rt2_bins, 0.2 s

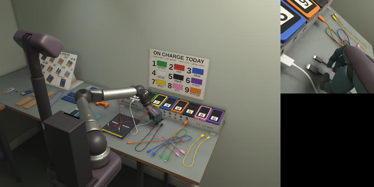R 559 -88 853, 0 0 -100, 1 -100 0, 5, tips 18 32 106, 18 62 108, 6 43 74, -10 40 66, -21 39 59. Base. Camera -619 -636 1802, 76 43 -49, 49 -87 0

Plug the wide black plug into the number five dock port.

0 129 128 128 128 128 128 241 128 128 128 128 128 128 128 128 128 128 128 128 128 128 128 128 128 128
